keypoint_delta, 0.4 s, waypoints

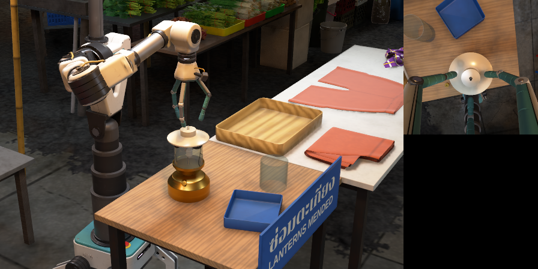R -49 806 1885, 0 100 0, -97 0 -24, 73, tips 0 -43 200, 37 21 200, -37 21 200. Base. Camera 1092, 0 42 91, 100 0 0

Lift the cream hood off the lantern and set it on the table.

R500540500504500501496500499t500500500i500500500m500500500 B500500500
